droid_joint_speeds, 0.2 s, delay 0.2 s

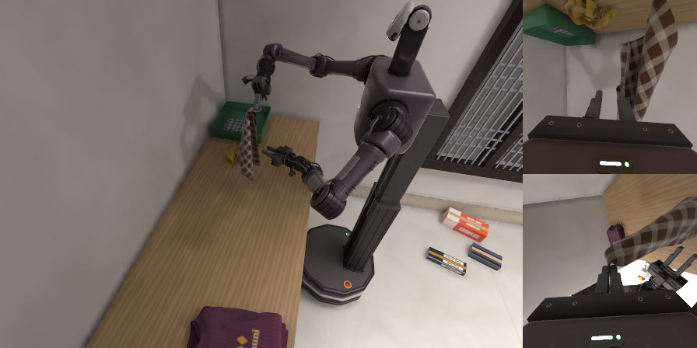R joints 70 33 -52 83 -69 23 -30, 561 13 536, 0 88 -48, -16 -48 -86, 3. L joints 40 40 -99 105 47 -22 44, 509 3 306, 85 -49 -17, 50 87 0, 27. Torso joints 937. Base. Camera 332 998 1145, 14 -70 -70, -98 -22 2

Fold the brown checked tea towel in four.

[0.00, 0.00, 0.00, 0.00, 0.00, 0.00, 0.00, 1.00, 0.01, -0.15, 0.08, -0.20, -0.08, -0.03, 0.07, 0.75, 0.000, 0.000, 0.000, 0.00]
